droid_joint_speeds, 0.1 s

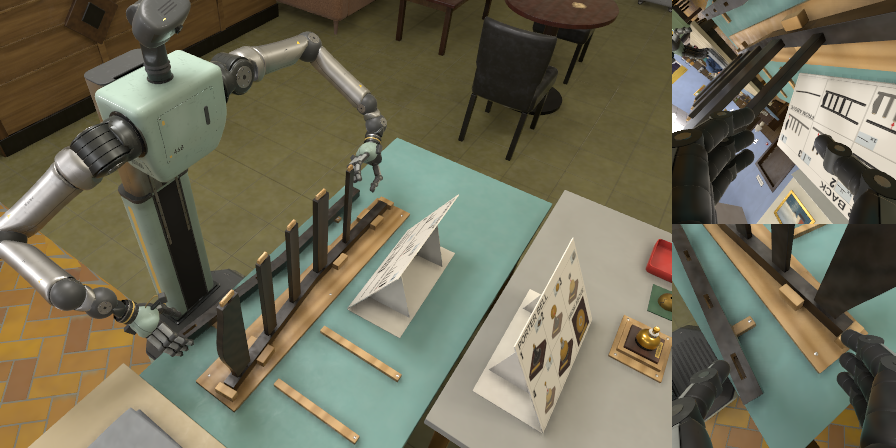R joints -42 44 35 124 -66 -4 117, 348 -343 156, 44 50 -75, 82 -55 11, 106, tips 0 -62 145, 23 61 147, 0 61 146, -23 61 147. L joints 8 86 -40 89 -20 55 -7, 468 404 228, 35 -85 -40, 60 53 -60, 58, tips 0 39 145, 23 -37 147, 0 -37 147, -23 -37 147. Torso joints 761. Base. Camera 1113 -755 1375, -38 59 -71, 82 57 3

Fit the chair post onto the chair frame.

[0.07, 0.43, -0.36, 0.01, -0.23, -0.16, -0.22, 0.15, 0.000, 0.000, 0.000, 0.000, 0.000, 0.000, 0.000, 0.000, 0.000, 0.000, 0.000, 0.000, -0.55, 0.26, -0.19, 0.28, 1.14, -0.35, 1.96, 0.54, 0.000, 0.000, 0.000, 0.000, 0.000, 0.000, 0.000, 0.000, 0.000, 0.000, 0.000, 0.000, 0.000, 0.000, 0.000, 0.00]
